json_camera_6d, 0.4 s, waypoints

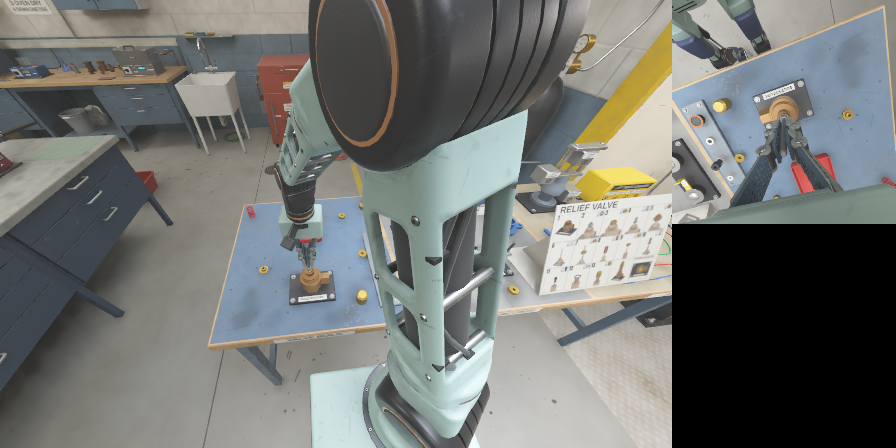R -80 100 640, 0 70 72, -100 3 -3, 7. Base. Camera 1576, 0 -70 -72
{"arm": {"position": [-0.080, 0.100, 0.640], "rotation": [0.037, 0.717, -0.696, -0.999, 0.027, -0.026], "gripper": 0.007}, "base": [0.000, 0.000, 0.000]}

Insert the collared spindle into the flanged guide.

{"arm": {"position": [-0.080, 0.103, 0.644], "rotation": [0.036, 0.716, -0.697, -0.999, 0.026, -0.025], "gripper": 0.026}, "base": [0.000, 0.000, 0.000]}
